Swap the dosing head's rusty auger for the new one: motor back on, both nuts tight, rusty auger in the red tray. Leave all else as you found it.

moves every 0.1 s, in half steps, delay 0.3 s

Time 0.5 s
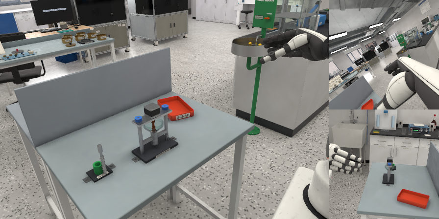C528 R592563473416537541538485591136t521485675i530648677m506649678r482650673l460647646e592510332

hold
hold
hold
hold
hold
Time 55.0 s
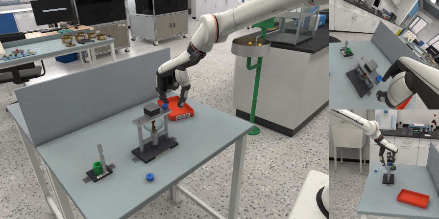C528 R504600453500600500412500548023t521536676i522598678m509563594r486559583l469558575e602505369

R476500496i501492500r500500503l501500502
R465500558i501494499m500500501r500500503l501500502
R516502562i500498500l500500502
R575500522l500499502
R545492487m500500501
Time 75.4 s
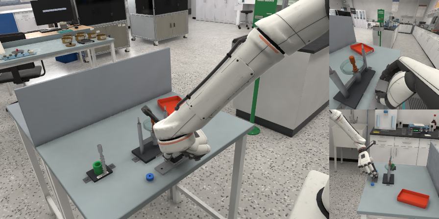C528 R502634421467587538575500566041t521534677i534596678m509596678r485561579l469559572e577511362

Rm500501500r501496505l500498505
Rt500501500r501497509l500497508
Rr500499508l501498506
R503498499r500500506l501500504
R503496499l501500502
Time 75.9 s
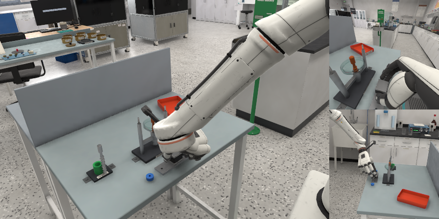C528 R502634421467587538575500566047t521532677i534600678m509600678r486558584l469557576e577511362

R503490499r500500503l501500502
R504472498l500500502
R504450498500498500500l500500502
R504422498497490493500r500500501
R503402502495478487500
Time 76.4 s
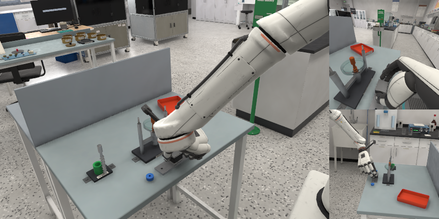C528 R502632421467587538575500566047t521532677i534600678m509600678r486557592l470556583e577511362

R500388507492464480500
R494382513489454473500
R485394522487452472500
R472412534487450472500
R451440554489448471500
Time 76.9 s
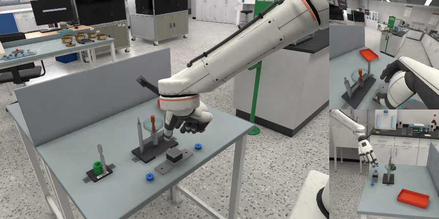C528 R502608420471592526560496580047t521532677i534600678m509600678r486557594l469556584e594505361

R437470568489450471500
R427494576489452473500
R431510574491456477500
R455530549496474488500
R480536523499490497500
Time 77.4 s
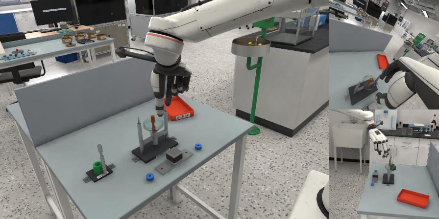C528 R492592432492600504515497599047t521532677i534600678m509600678r486557594l469556584e595505363

R497524505
hold
hold
hold
R501514498t500504500i500496500m500496500
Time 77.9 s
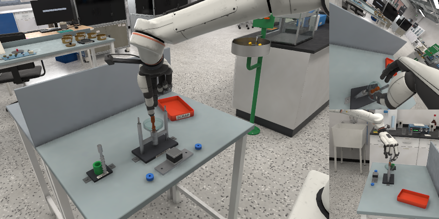C528 R483598441501600499498501600047t521532677i534600678m509600678r486558594l469556584e582510370

R501526498t500505500i500494500m500495500
R503532499t500505500i500494500m500495500
R503530499t500504500i500494500m500495500
R503530499t500504500i500494500m500495500
R503528499t500504500i500494500m500495500
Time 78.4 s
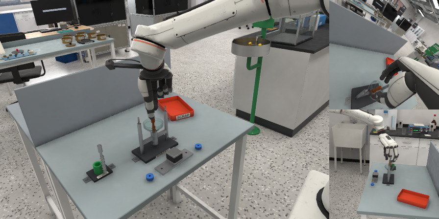C528 R483602441500600500498500600038t522536677i534596678m509596678r486558594l469556584e582510370

R503516499t500505500i500494500m500495500
R503504499t500505500i500494500m500495500
Rt499505500i500494500m500495500
Rt499505500i500494500m500495500
Rt500505500i500494500m500495500
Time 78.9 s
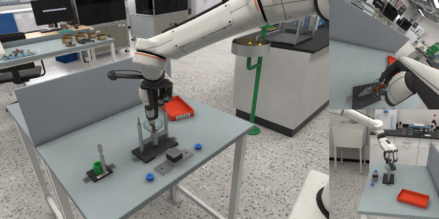C528 R483608441500600500498500600023t522543677i534586678m509588678r486558594l469556584e580511371

Rt500505500i500494500m500495500
Rt500505500i500494500m500494500
Rt500505500m500499500
Rt500503500
Rt501507497i499496498m500495497r500500499
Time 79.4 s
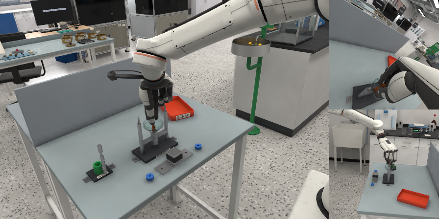C528 R483608441500600500498500600007t521551677i534577679m509581679r486558594l469556584e580511371

Rt501511496i498494497m499492496r500500496l501501496
Rt501512496m499491497
Rr500500496l501501496
Rr499500496l501501497
Rr499500496l501501497
Rr500501496l500501497
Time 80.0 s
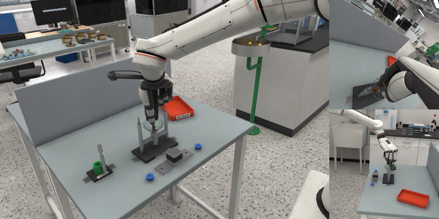C528 R483609441500600500498500600001t521553676i534573678m509580678r486558590l470557581e580511371

Ri499496499r500501496l500500497
Rr500501496l500501497
R503494499
R503482499m500493496r500501497l500501497
R503468499t501512496m500492496r499502498
